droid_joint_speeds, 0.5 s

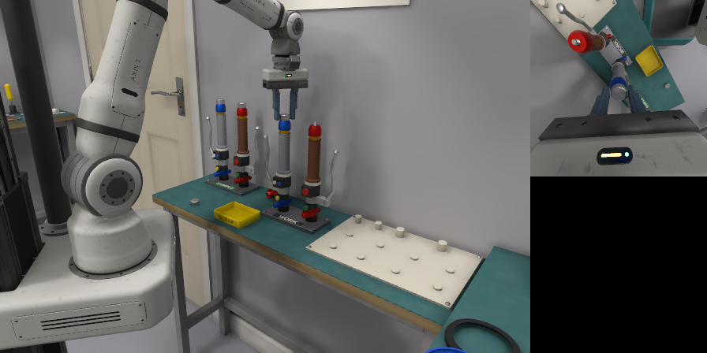R joints -35 17 95 0 68 120, 479 292 287, -1 0 -100, -100 -8 1, 33. Torso joints 419. Camera 223 -719 499, 18 92 -35, 98 -20 0

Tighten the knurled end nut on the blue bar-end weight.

[0.00, 0.00, 0.00, 0.00, 0.00, -2.19, 0.70, 0.000]
